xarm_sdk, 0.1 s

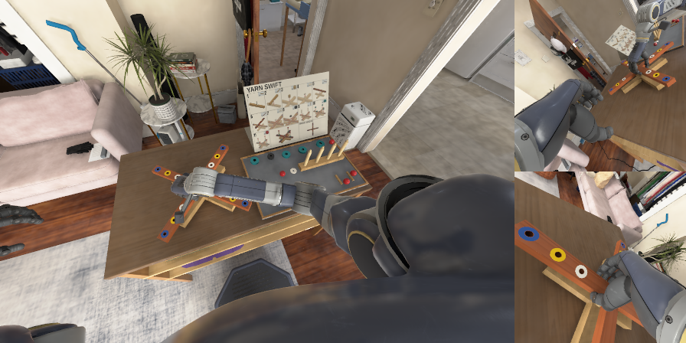R 448 125 84, 13 -4 -99, 65 76 6, 28, tips 15 24 124, 21 67 126, 4 68 125, -13 68 122, -28 64 109. L 382 473 244, 26 -31 -91, -58 70 -41, 56, tips 15 -11 125, 21 -82 126, 4 -82 125, -13 -83 122, -27 -84 109. Base. Head -19 56. Camera 100 -21 670, 53 -18 -83, -32 -95 0
right.set_servo_cartesian([448.0, 125.3, 83.7, 176.6, 7.0, 139.3])
right.set_gripper_position(250)
right.move_thumb(14.6, 24.4, 124.2)
right.move_index(21.1, 67.4, 125.5)
right.move_middle(4.0, 67.9, 125.2)
right.move_ring(-12.9, 68.1, 121.5)
right.move_little(-28.0, 64.5, 109.2)
left.set_servo_cartesian([381.7, 472.6, 244.4, -155.8, 0.2, -140.3])
left.set_gripper_position(498)
left.move_thumb(15.0, -11.0, 124.7)
left.move_index(21.1, -82.4, 125.7)
left.move_middle(4.2, -82.1, 125.2)
left.move_ring(-12.6, -82.8, 121.8)
left.move_little(-27.0, -84.3, 109.0)
base.move(0.0, 0.0, 0.0)
head.move(-18.8, 55.9)

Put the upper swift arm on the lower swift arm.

right.set_servo_cartesian([447.7, 125.7, 79.3, 176.6, 7.1, 139.4])
right.set_gripper_position(133)
right.move_thumb(14.6, 24.4, 123.1)
right.move_index(21.2, 66.4, 125.6)
right.move_middle(4.0, 66.9, 125.2)
right.move_ring(-12.9, 67.1, 121.5)
right.move_little(-28.0, 64.4, 109.2)
left.set_servo_cartesian([381.8, 472.6, 244.3, -155.8, 0.2, -140.3])
left.move_thumb(14.9, -11.1, 124.7)
left.move_index(21.1, -82.7, 125.6)
left.move_ring(-12.6, -83.0, 121.8)
left.move_little(-27.0, -84.5, 109.0)
base.move(0.0, 0.1, 0.0)
head.move(-18.7, 55.8)
